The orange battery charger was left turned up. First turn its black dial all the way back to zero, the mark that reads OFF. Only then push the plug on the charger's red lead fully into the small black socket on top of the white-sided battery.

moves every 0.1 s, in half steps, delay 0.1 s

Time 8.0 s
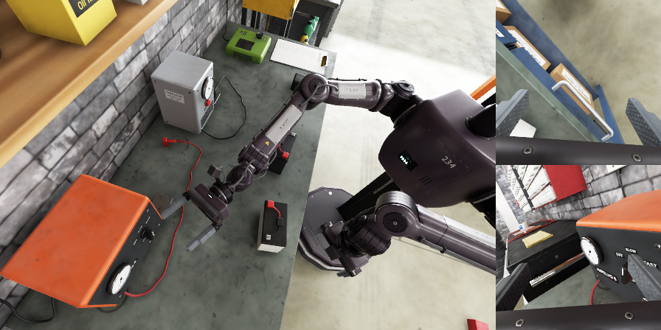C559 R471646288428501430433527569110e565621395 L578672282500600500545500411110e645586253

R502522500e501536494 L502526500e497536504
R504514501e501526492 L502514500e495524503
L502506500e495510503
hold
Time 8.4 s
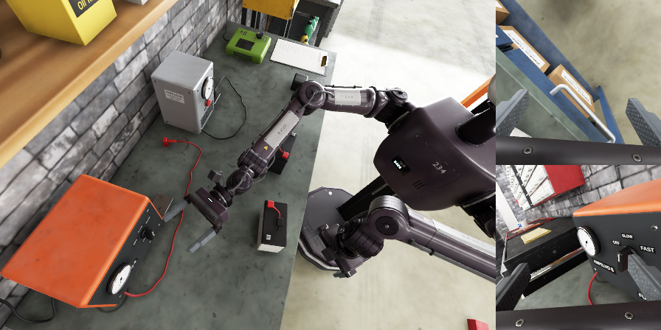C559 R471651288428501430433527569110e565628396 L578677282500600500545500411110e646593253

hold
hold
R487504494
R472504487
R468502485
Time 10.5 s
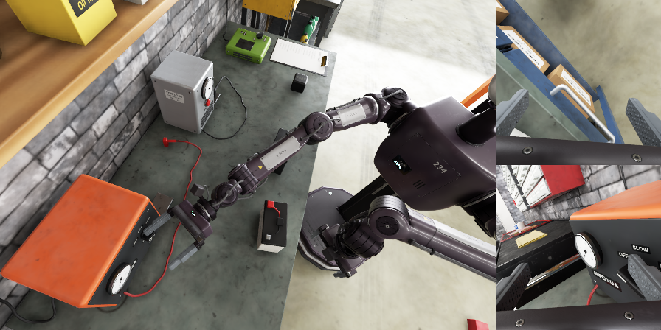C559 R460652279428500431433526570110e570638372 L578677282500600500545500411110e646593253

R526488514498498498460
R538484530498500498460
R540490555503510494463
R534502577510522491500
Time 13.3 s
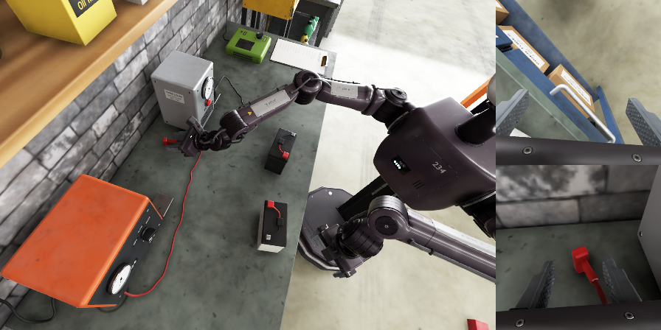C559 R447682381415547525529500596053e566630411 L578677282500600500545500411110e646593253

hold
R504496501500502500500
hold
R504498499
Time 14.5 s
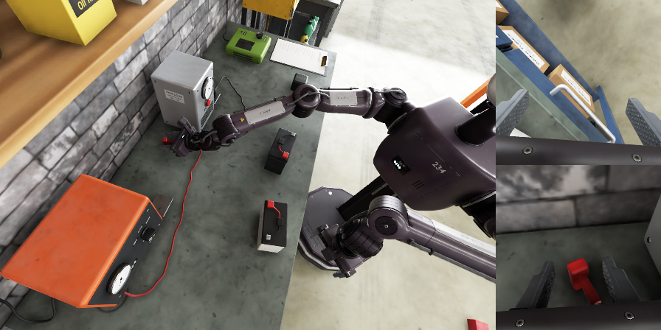C559 R439686385416547528531500595053e565635400 L578677282500600500545500411110e646593253

R506498501500502500500
hold
R506496499
hold
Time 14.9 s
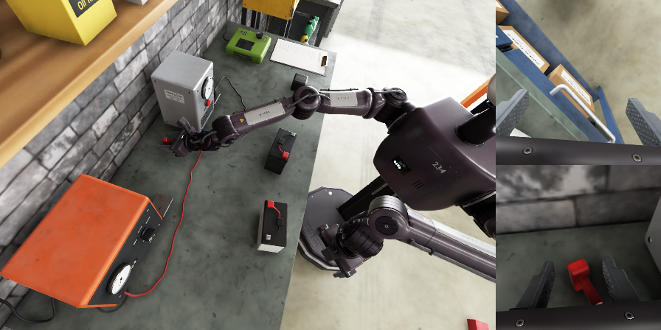C559 R439686385417547528532500595053e565636398 L578677282500600500545500411110e646593253

hold
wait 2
R508496501
hold
hold
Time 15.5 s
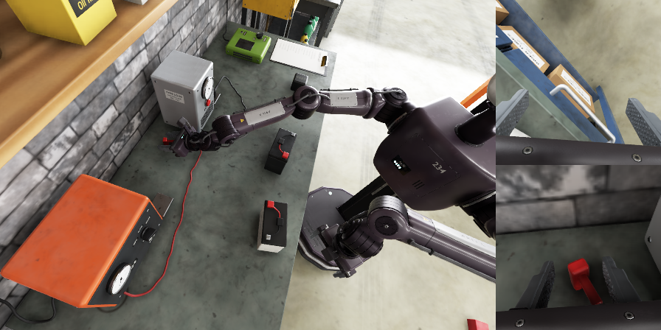C559 R439686385417547528532500595053e565636398 L578677282500600500545500411110e646593253

hold
R506496501500500502460
R506496501500500502460
R506496501500500500460
hold
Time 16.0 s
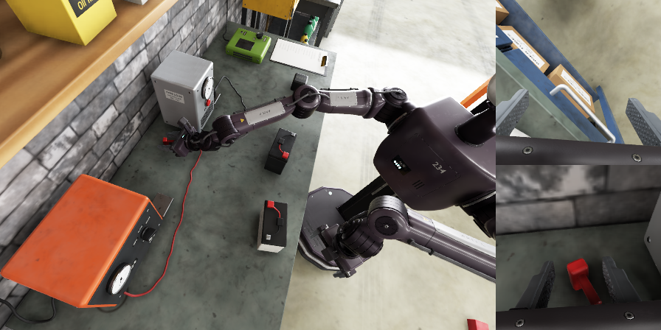C559 R439686385416547528532500595053e565635399 L578677282500600500545500411110e646593253

R506496499500500500460
R506496499500500500468
hold
R506496501
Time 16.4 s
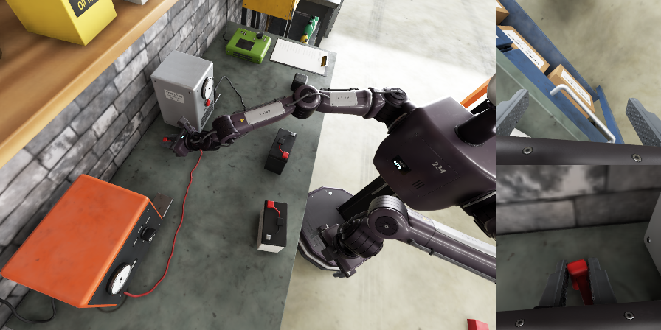C559 R439686385416547528532500595022e565635399 L578677282500600500545500411110e646593253

R506486501
R506470501
R518456491506496499500
R539448472515490494500
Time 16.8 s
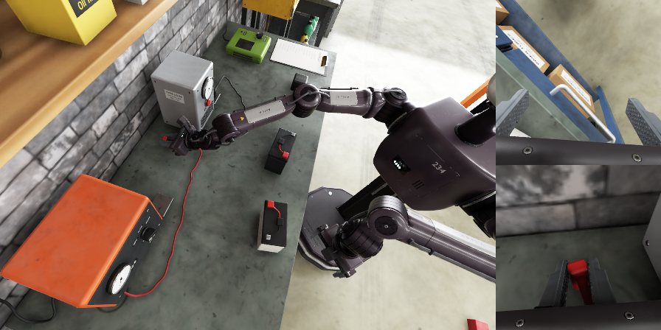C559 R439684385416547528532500595022e565634400 L578677282500600500545500411110e646593253

R560446457521488493500
R574448447523488494500e504454513
R581452438520482491500e506456515
R584456433510474486500
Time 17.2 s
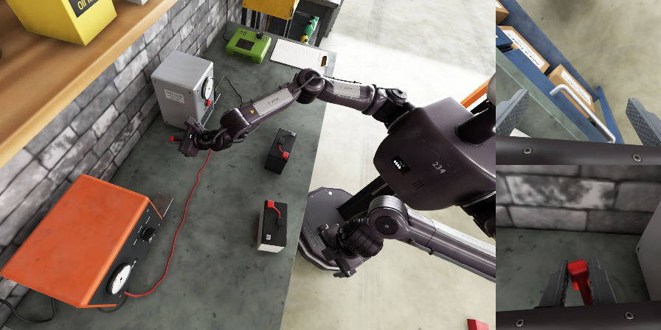C559 R450673376416547527523485596022e566624407 L578677282500600500545500411110e646593253

R586462431503464482500
R587464429497458483500
R587466425495456483500
R590468423492456485500
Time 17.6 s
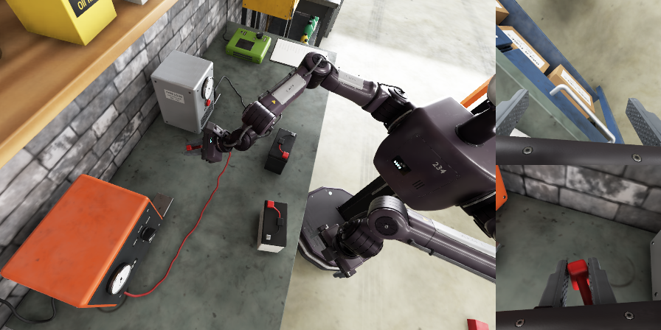C559 R468664361417555507496480598022e569616419 L578677282500600500545500411110e646593253

R592470422492456487500
R592472422492456487500
R592472422492454489500e511492522
R594472424491454490500
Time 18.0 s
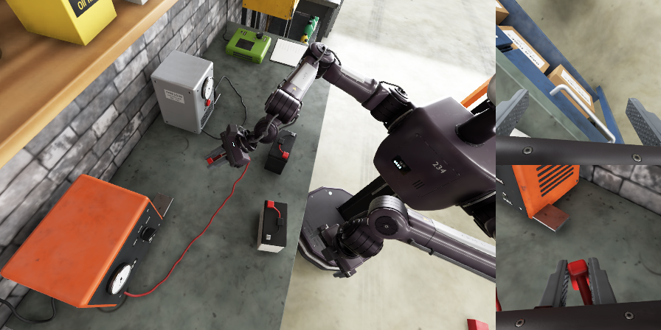C559 R488658344425563478462488592022e572615427 L578677282500600500545500411110e646593253

R595474424491454492500
R596474422489454494500
R598476423487452494500
R598478423487448496500
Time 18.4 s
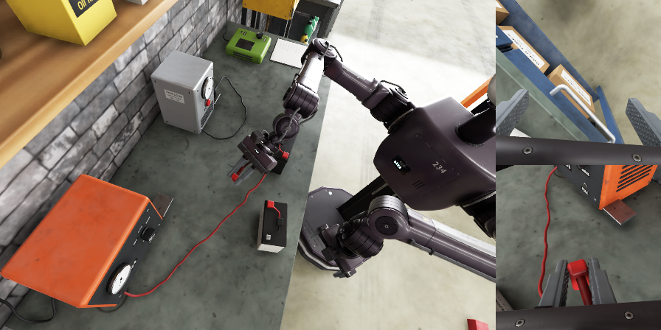C559 R508653328441564450433496574022e574614432 L578677282500600500545500411110e646593253

R593482426484448497500e501512508
R589484429482448499500e499510504
R584488435480448501500
R576494444478448500500
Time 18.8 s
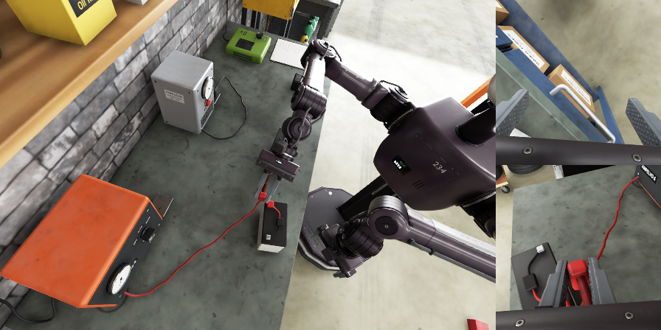C559 R528649311466557425410504544022e575616434 L578677282500600500545500411110e646593253

R562500453483456505500
R547506463492472513500
R532508475496484512500
R516502488499494506500
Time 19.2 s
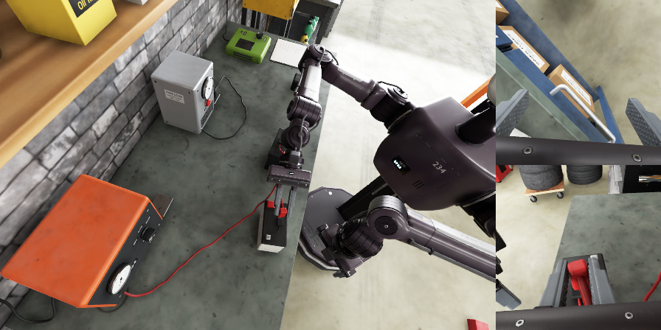C559 R541649301489548413401502514022e573621433 L578677282500600500545500411110e646593253

R507500497
hold
hold
hold
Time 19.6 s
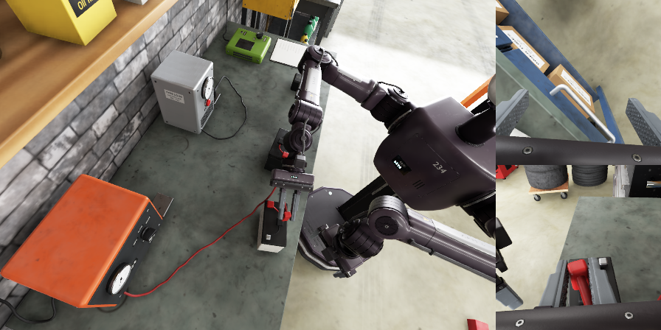C559 R542650300490547412401499511022e573621433 L578677282500600500545500411110e646593253

hold
R500500498
R498500498
hold
hold
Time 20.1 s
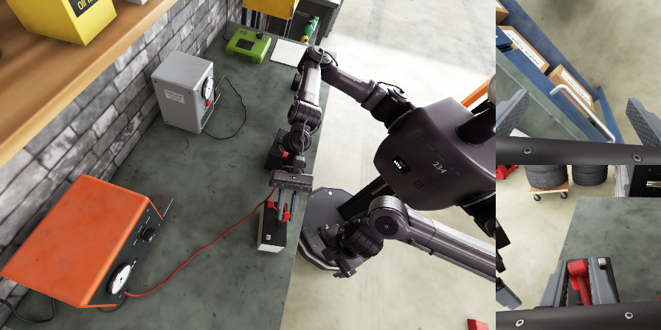C559 R542650299490547412401500511022e573621433 L578677282500600500545500411110e646593253

hold
R502514502
R498528502
R498526500
R502518500
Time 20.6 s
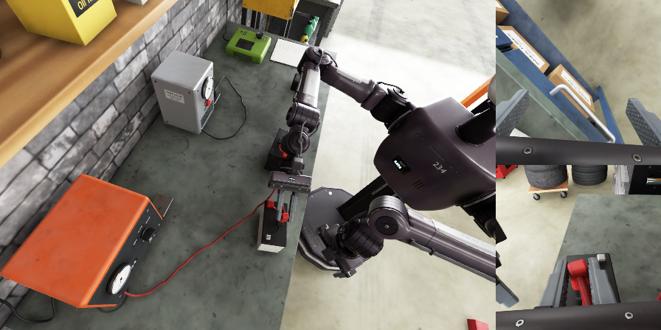C559 R541653300490547412401499511022e573622433 L578677282500600500545500411110e646593253

R504514499
R502516498
R502520498
R502526498
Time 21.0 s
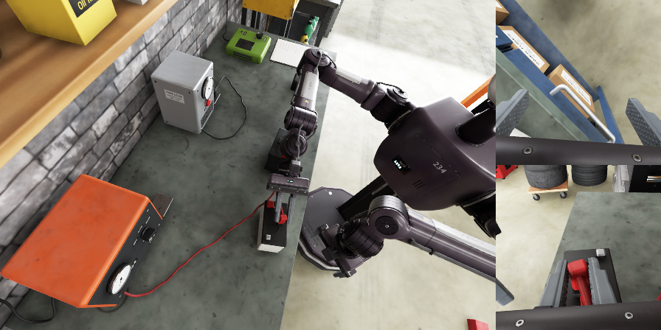C559 R541656300490546412401499511022e573624433 L578677282500600500545500411110e646593253

R502528498
hold
hold
hold
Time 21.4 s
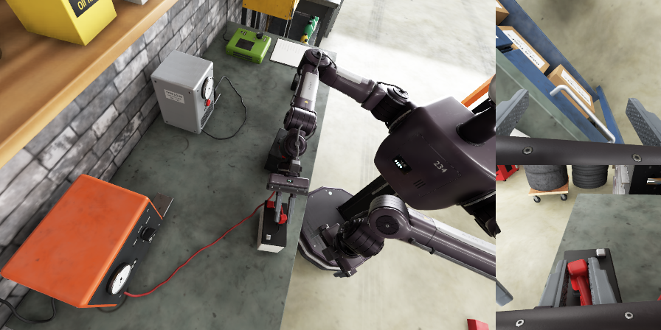C559 R541656300490545411401499511022e573624433 L578677282500600500545500411110e645593254

R502514498
R502504498
R504500499
R504496501
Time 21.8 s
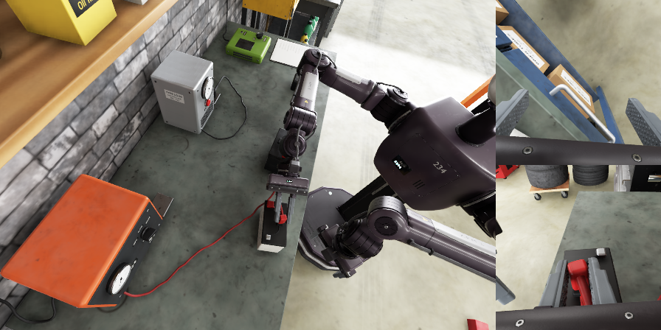C559 R541656300491546412401500511022e573624433 L578678282500600500545500411110e645593254

hold
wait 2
R504498501
R504500501
hold
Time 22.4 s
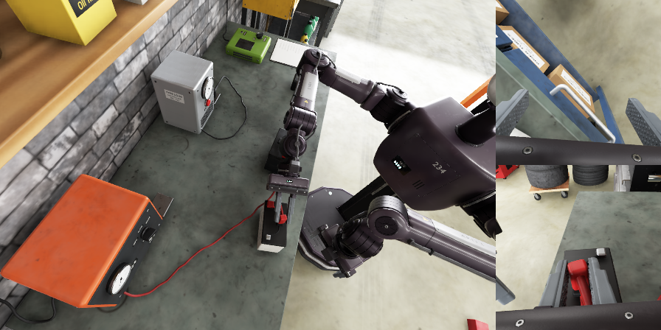C559 R541656300490547412401500511022e573624433 L578677282500600500545500411110e646593253

R502500498
hold
hold
hold
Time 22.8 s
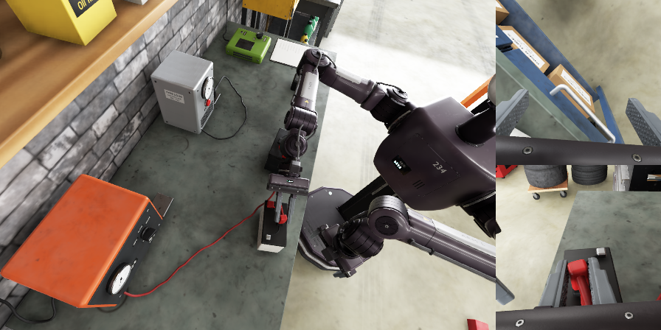C559 R541656300490547412401500511022e573624433 L578677282500600500545500411110e646593253

R502498500
R504496501
hold
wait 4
R502492500500502500500
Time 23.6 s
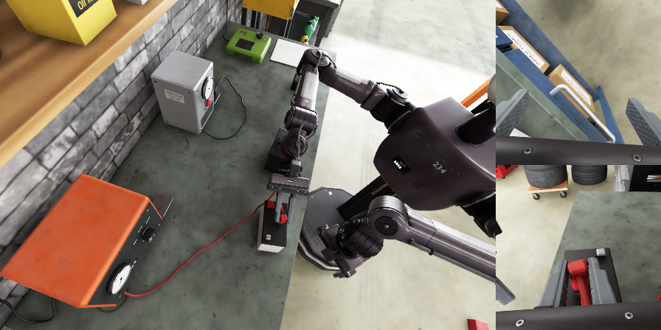C559 R541656300490547412401499511022e573624433 L578677282500600500545500411110e646593253

R502484500500506500500
R500480500500518500500
R500482498500528500500e499486494
R500486498500528500500e498484489
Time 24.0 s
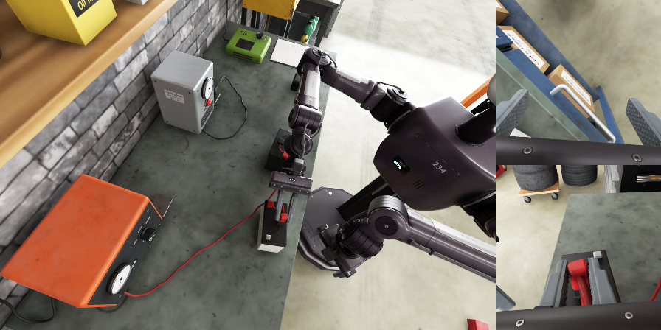C559 R541653300481547414402500521021e573623433 L578677282500600500545500411110e646593253

R500490500500522500500
R502496500500512500500
hold
hold
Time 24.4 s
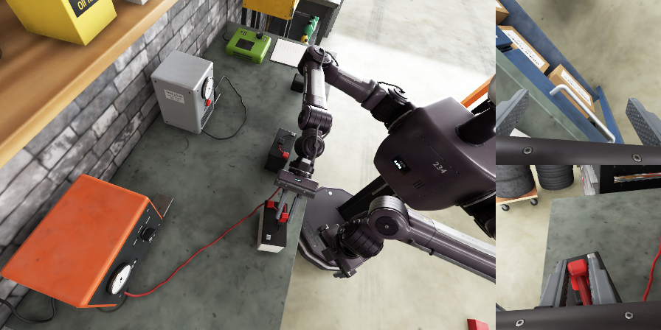C559 R541652300470547417406500534022e573621432 L578677282500600500545500411110e646593253

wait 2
R502500500
R502508500
R502516500
R502516500
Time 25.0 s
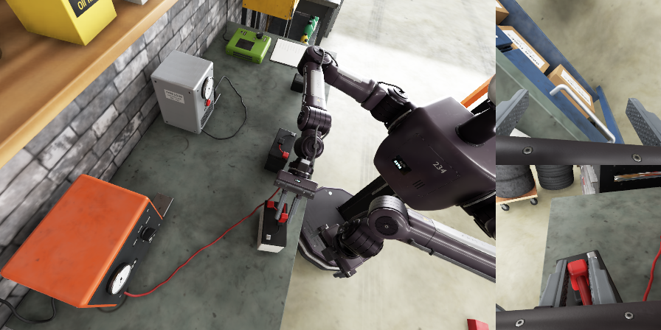C559 R541653300470547417406500534022e573621432 L578677282500600500545500411110e646593253

R502514500
R504514499502500498500
R502514498
R502522498504500499500
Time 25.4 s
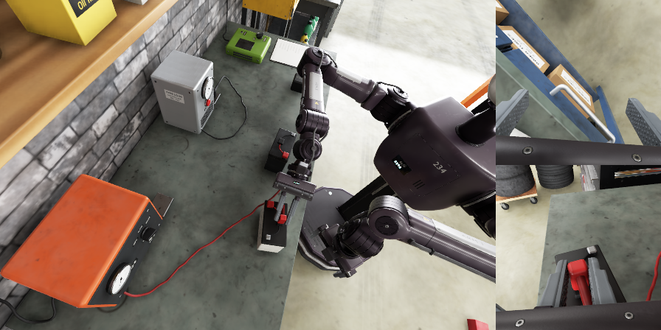C559 R541656300470547417406500533021e573622432 L578677282500600500545500411110e646593253

R502530498507500497500
R500538498
R501540496509500495500
R501544496
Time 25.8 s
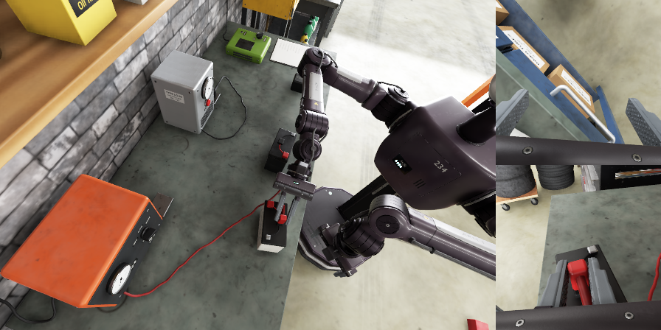C559 R541656300471546416406500533021e572623432 L578677283500600500545500411110e645593254

hold
hold
R500532498507502497500
R502520498505502497500
R502512500504500499500
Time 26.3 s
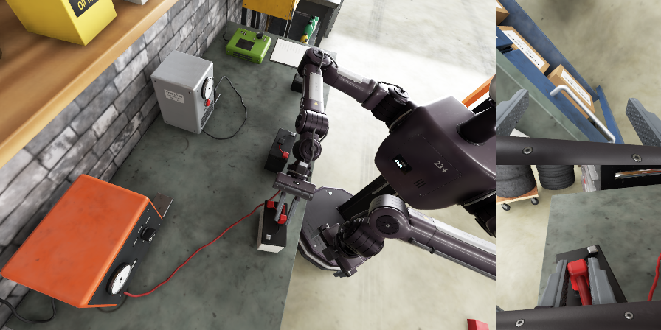C559 R541656300471546416406500533021e572623432 L578677282500600500545500411110e645594254

R502506500502500500500
R502504498
hold
hold
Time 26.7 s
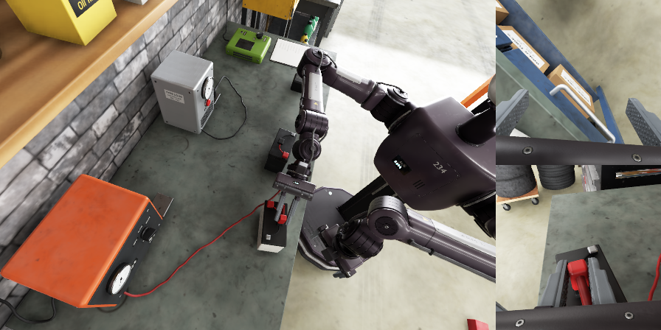C559 R541656300471546416406500533021e573623432 L578677282500600500545500411110e645593254

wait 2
R502500500500500500500
R502498500
R502496500
hold
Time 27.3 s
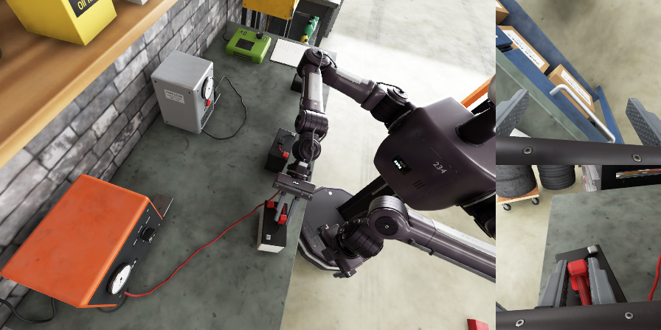C559 R541656300471546416405500533021e573623433 L578677282500600500545500411110e646593253

hold
hold
hold
R502496500500500500519
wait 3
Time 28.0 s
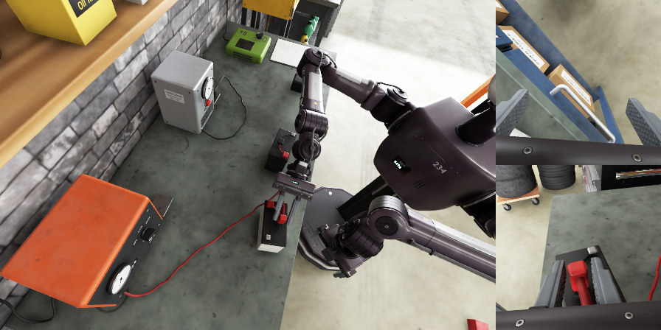C559 R541656300471546416405500533035e573623433 L578677282500600500545500411110e646593253

hold
hold
R504490499
R504472499
R505452505
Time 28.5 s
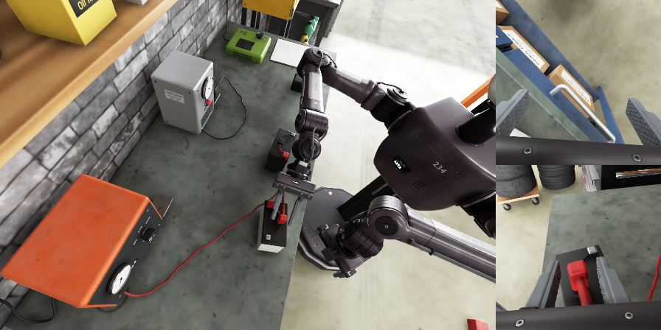C559 R541655300471546416405501533040e573623433 L578677282500600500545500411110e646593253

R509438518
R513436533e516478525
R519440548e523482534
R520454552e525492543
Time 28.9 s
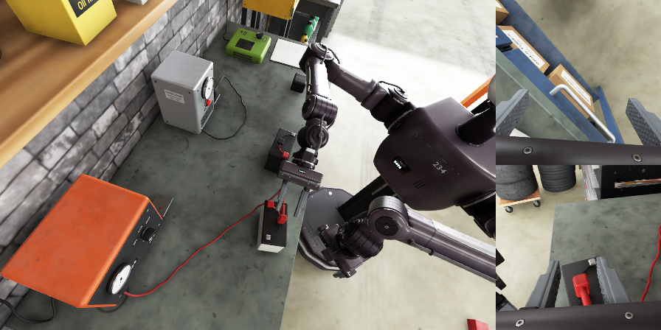C559 R542643303471546416405500533040e575619436 L578677282500600500545500411110e646593253

R519468546
R513480531
hold
R502498500
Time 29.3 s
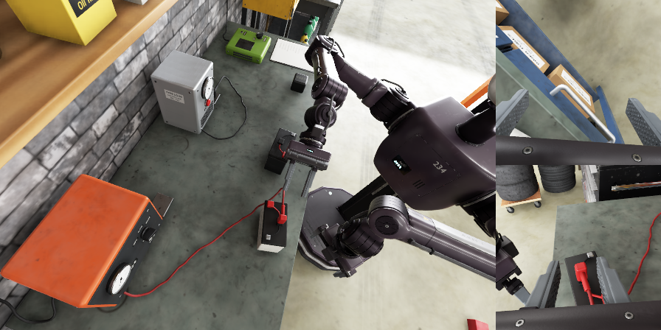C559 R545635313471546416406501533040e580618444 L578677282500600500545500411110e646593253

hold
hold
hold
hold
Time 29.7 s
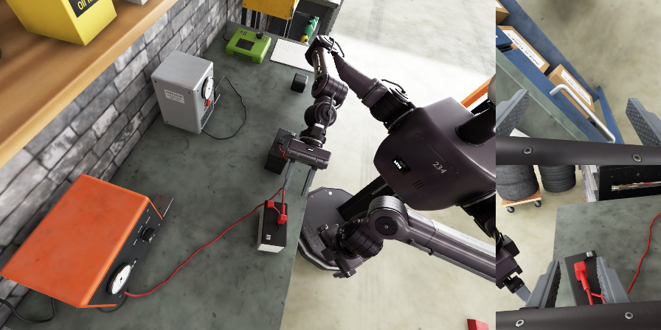C559 R545635314471546416405501533040e580618444 L578677282500600500545500411110e646593253

hold
hold
hold
hold
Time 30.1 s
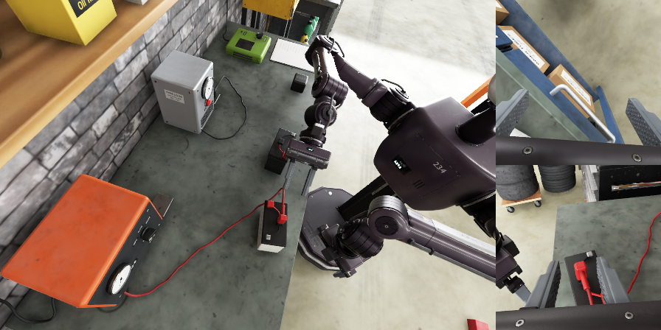C559 R545635314471546416405501533040e580618444 L578677282500600500545500411110e646593253

hold
hold
hold
hold
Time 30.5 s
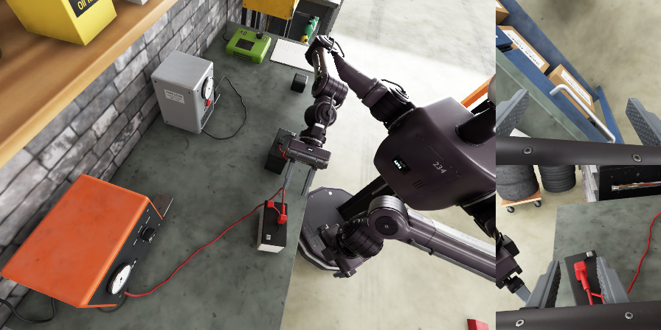C559 R545635314471546416405501533040e580618444 L578677282500600500545500411110e646593253

done
